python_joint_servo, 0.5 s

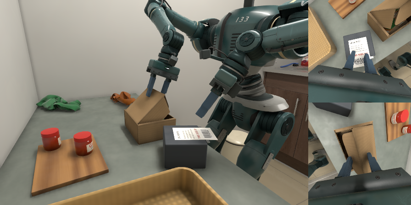R joints 116 8 -122 106 -93 59 7, 447 -2 140, 35 -1 -94, 94 0 35, 45. L joints 109 72 -122 138 -123 54 27, 403 219 138, 50 -21 -84, -69 -68 -25, 27. Torso joints 384. Base. Camera 715 607 313, -38 -88 -29, -92 40 -1
right.servo_j([2.028, 0.145, -2.126, 1.852, -1.619, 1.030, 0.121])
right.gripper.move(0.045)
left.servo_j([1.909, 1.252, -2.135, 2.408, -2.149, 0.949, 0.477])
left.gripper.move(0.027)
torso.move(0.384)
base.move(0.000, 0.000, 0.000)

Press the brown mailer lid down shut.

right.servo_j([2.026, 0.144, -2.128, 1.849, -1.624, 1.028, 0.123])
left.servo_j([1.906, 1.551, -2.146, 2.376, -1.708, 0.762, -0.715])
left.gripper.move(0.030)
